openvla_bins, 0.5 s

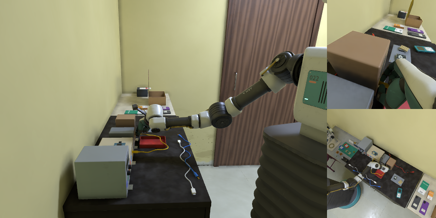R -153 146 1223, -49 84 23, -5 -29 96, 0, tips 15 35 105, 19 54 109, 7 45 63, -11 43 56, -22 41 51. Base. Camera 538, 1 -96 -30

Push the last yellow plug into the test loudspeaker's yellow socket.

135 129 130 128 128 128 9 124 110 138 125 145 140 128 128 128 128 128 128 128 128 128 128 128 128
